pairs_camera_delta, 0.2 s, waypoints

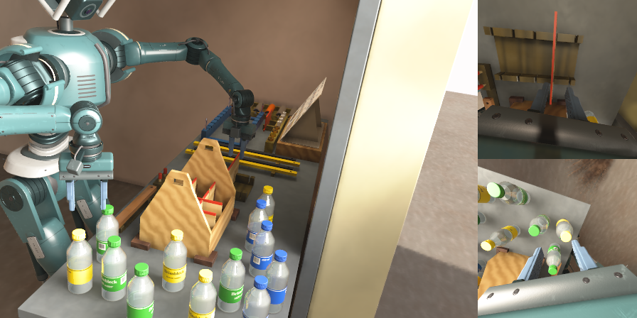R -346 103 998, -12 91 40, -96 1 -29, 56. L -9 -19 1586, -12 91 40, 92 25 -31, 32. Base. Camera 1539, 12 -91 -40

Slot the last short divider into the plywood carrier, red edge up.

R: position x=+0 y=+0 z=+0 | L: position x=-4 y=+2 z=+28 rotation rx=+0.7 ry=-5.6 rz=-2.5 | base forward=+0 left=+0 turn_left=+0.0
